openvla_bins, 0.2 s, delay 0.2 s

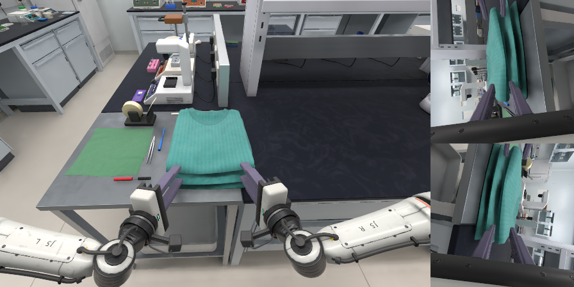R 89 86 558, -28 -43 86, -4 -89 -46, 36. L -113 94 548, 24 -44 86, 5 89 44, 36. Base. Head 0 45. Camera 1376, 0 -71 -70

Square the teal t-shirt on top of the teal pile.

128 128 129 128 128 128 72 128 128 129 128 128 128 71 128 128 128 128 128
